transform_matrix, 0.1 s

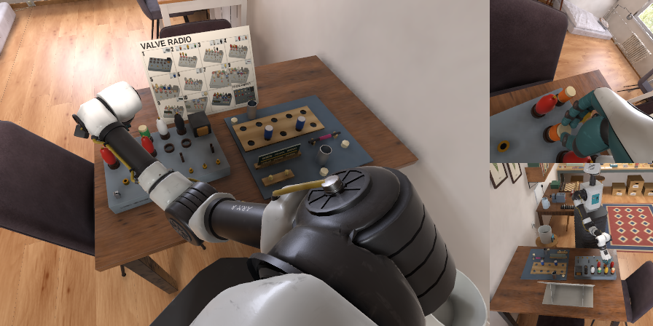R 640 -184 136, -4 -1 -100, 100 8 -4, 10, tips 15 32 124, 24 55 125, 6 60 125, -10 40 66, -22 39 60. Base. Head -49 53. Camera 56 -59 698, 37 -46 -81, -75 -66 2
matrix: -0.078 0.996 -0.042 0.640 0.997 0.077 -0.010 -0.184 -0.007 -0.042 -0.999 0.136; gripper: 0.010; thumb: 0.015 0.032 0.124; index: 0.024 0.055 0.125; middle: 0.006 0.060 0.125; ring: -0.010 0.040 0.066; little: -0.022 0.039 0.060
base: 0.000 0.000 0.000
head: -0.852 0.918

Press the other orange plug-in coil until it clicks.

matrix: -0.078 0.996 -0.041 0.639 0.997 0.077 -0.010 -0.184 -0.006 -0.041 -0.999 0.135; gripper: 0.003; thumb: 0.015 0.036 0.124; index: 0.024 0.051 0.125; middle: 0.006 0.055 0.125; ring: -0.010 0.040 0.067; little: -0.021 0.039 0.060
head: -0.853 0.916
